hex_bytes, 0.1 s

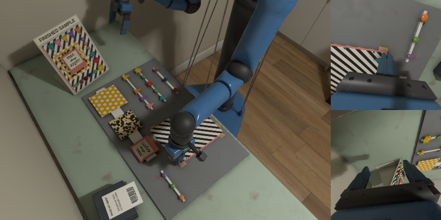R -225 738 934, -30 93 -22, 59 0 -81, 94. L 45 856 326, -1 99 -12, -80 -9 -59, 3. Base. Camera 1692, 0 84 54, 100 0 0

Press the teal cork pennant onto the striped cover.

800800800800800800000800800800800800800EDB800800800
